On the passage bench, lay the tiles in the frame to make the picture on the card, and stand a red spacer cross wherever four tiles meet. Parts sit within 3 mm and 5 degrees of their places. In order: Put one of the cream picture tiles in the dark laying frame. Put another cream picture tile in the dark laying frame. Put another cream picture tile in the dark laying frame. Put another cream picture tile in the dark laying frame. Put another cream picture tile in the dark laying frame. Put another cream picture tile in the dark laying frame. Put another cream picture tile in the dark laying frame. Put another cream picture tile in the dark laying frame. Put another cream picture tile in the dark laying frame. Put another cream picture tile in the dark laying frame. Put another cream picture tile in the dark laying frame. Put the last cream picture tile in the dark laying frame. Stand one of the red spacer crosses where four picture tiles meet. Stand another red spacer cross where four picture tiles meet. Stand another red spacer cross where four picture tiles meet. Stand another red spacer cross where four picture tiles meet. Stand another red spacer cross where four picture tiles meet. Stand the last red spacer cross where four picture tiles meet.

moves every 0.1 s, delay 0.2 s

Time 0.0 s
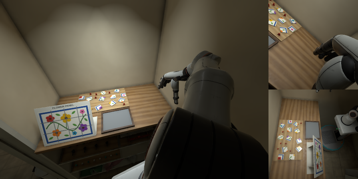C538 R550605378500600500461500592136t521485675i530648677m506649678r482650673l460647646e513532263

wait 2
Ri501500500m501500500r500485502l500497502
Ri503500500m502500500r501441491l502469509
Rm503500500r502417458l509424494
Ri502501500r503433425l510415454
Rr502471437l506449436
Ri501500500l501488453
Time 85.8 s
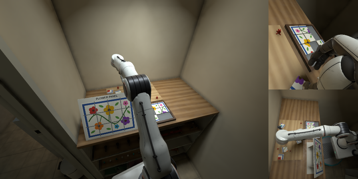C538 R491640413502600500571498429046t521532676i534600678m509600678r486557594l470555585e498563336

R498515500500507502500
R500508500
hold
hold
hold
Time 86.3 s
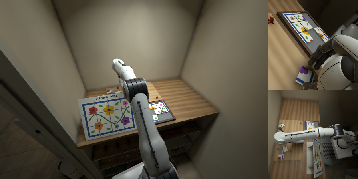C538 R488648414500600500562499422046t521532676i534600678m509600678r486557594l470555585e497568340

hold
hold
R501499499
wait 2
R501500498
R501505497
R501510497
R500511498
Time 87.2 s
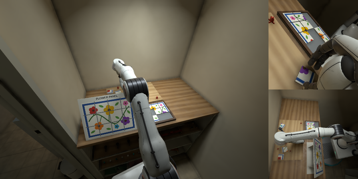C538 R489648413500600500562500422046t521532676i534600678m509600678r486557594l470555585e497567340

R501509498
R501506499
R501503499
hold
hold
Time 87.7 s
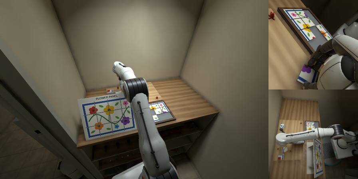C538 R489653413500600500562500422046t521532676i534600678m509600678r486557594l470555585e497568340

hold
Rt500505500i500493500m500494500
Rt500511500i500487500m500489500
Rt500511500i500493500m500489500
Rt500504500i500494499m500501499
Rt500503499i499499499m500498498l500500499
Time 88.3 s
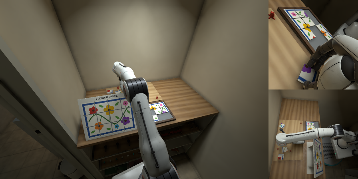C538 R489653413500600500562500422033t521538677i534591679m509594679r486557594l470555585e497567340

Rt501506498i499497499m499496498r500501496l500501497
Rt501509497i499495498m499494498r500500496l501500496
Rr500500496l501501496
R500497499r500500496l501501496
R500492499r500500496l501501496
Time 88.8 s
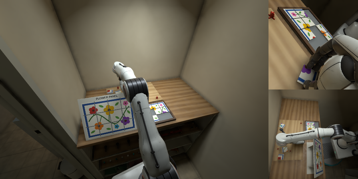C538 R489653413500600500562500422033t520537677i533590678m509594678r486557590l470556581e497568340

R501490499r500501496
Rr500501496l500501497
R501498500
Rr499501496l500501497
hold
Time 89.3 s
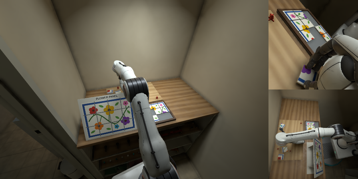C538 R489651413500600500562500422033t520537676i534589678m509594678r486558584l470557576e497567340

R501492499500497500500r499502497l500501498
R501481499500491500500
R502466499501485500500
R504453499501481500500r500502499l500501499
R508444499500477500500
